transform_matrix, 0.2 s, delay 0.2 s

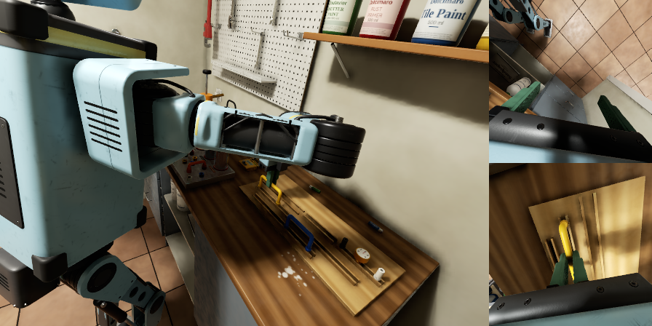R 384 -418 81, 0 0 -100, 84 -55 0, 10. L 253 447 197, 0 -1 -100, 0 100 -1, 110. Base. Camera -287 -562 538, 81 31 -50, 42 -90 12
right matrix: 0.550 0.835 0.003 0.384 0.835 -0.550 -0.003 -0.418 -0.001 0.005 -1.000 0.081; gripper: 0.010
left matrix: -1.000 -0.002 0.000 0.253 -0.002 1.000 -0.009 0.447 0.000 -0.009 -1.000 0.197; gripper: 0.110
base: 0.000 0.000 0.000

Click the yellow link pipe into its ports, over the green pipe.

right matrix: 0.551 0.835 0.004 0.385 0.835 -0.551 -0.003 -0.395 -0.001 0.005 -1.000 0.129; gripper: 0.000
